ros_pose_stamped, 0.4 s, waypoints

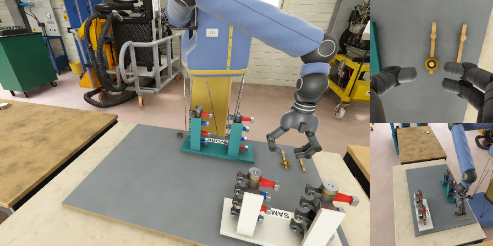R 799 163 68, -1 0 -100, 29 96 0, 41, tips 0 -35 161, 15 28 160, -15 29 160. Base. Camera 1341 -215 525, -86 0 -51, 1 100 -1
pose: {position: {x: 0.7988, y: 0.1633, z: 0.0681}, orientation: {x: -0.147, y: -0.989, z: -0.001, w: 0.003}}
gripper: {position: 0.0408}
thumb: {thumb_x: 0.0000, thumb_y: -0.0350, thumb_z: 0.1608}
index: {index_x: 0.0152, index_y: 0.0282, index_z: 0.1600}
middle: {middle_x: -0.0152, middle_y: 0.0285, middle_z: 0.1599}
base: {forward: 0.0000, left: 0.0000, turn_left: 0.000}

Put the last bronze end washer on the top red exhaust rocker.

pose: {position: {x: 0.7990, y: 0.1633, z: 0.0632}, orientation: {x: -0.147, y: -0.989, z: -0.002, w: 0.002}}
gripper: {position: 0.0362}
thumb: {thumb_x: 0.0000, thumb_y: -0.0298, thumb_z: 0.1588}
index: {index_x: 0.0152, index_y: 0.0274, index_z: 0.1597}
middle: {middle_x: -0.0152, middle_y: 0.0286, middle_z: 0.1602}
base: {forward: 0.0000, left: -0.0001, turn_left: 0.000}
